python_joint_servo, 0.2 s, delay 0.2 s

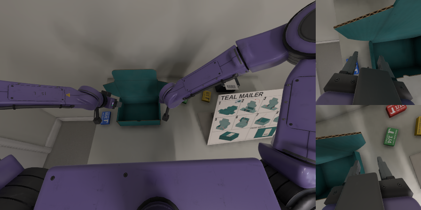R joints 128 13 42 124 -93 -57 134, 447 -70 122, 44 -4 -89, -10 -99 -1, 53. L joints 138 50 19 134 -109 -43 82, 445 222 115, 42 -11 -90, -31 -95 -3, 61. Torso joints 778. Base. Head -2 61. Camera 116 0 676, 48 -2 -88, -4 -100 0
right.servo_j([2.229, 0.222, 0.731, 2.163, -1.616, -0.987, 2.331])
right.gripper.move(0.053)
left.servo_j([2.409, 0.874, 0.340, 2.341, -1.911, -0.753, 1.431])
left.gripper.move(0.061)
torso.move(0.778)
base.move(0.000, 0.000, 0.000)
head.move(-0.038, 1.069)

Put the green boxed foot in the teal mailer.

right.servo_j([2.260, 0.488, 0.630, 2.115, -1.269, -0.970, 1.968])
right.gripper.move(0.067)
left.servo_j([2.532, 0.926, 0.222, 2.204, -1.184, -0.774, 0.100])
left.gripper.move(0.080)
head.move(-0.035, 1.068)
